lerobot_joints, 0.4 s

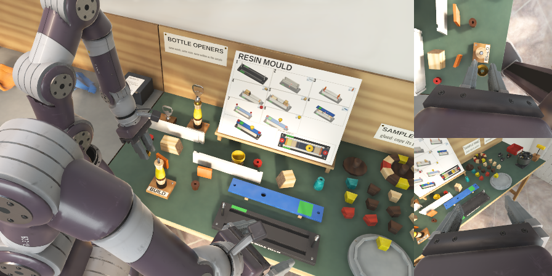R joints 31 -16 20 147 115 39 28, 381 -232 339, 81 18 -55, 24 -97 4, 94. L joints 34 3 27 145 82 19 16, 253 232 177, 21 -25 -94, -75 -67 1, 27. Torso joints 773. Base. Camera 144 -449 961, 28 62 -73, 92 -39 2
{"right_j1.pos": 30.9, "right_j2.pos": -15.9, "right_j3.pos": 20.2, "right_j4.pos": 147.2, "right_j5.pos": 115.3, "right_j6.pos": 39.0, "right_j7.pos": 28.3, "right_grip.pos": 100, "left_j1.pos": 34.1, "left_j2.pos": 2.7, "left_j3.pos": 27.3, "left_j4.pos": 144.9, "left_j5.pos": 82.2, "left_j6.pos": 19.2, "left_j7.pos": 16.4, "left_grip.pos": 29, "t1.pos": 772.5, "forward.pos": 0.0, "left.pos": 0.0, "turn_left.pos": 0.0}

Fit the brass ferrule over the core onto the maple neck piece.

{"right_j1.pos": 30.9, "right_j2.pos": -15.2, "right_j3.pos": 18.9, "right_j4.pos": 147.8, "right_j5.pos": 115.3, "right_j6.pos": 39.1, "right_j7.pos": 28.2, "right_grip.pos": 100, "left_j1.pos": 26.9, "left_j2.pos": 1.2, "left_j3.pos": 30.4, "left_j4.pos": 141.0, "left_j5.pos": 82.2, "left_j6.pos": 18.8, "left_j7.pos": 24.0, "left_grip.pos": 0, "t1.pos": 771.7, "forward.pos": 0.0, "left.pos": 0.0, "turn_left.pos": 0.0}
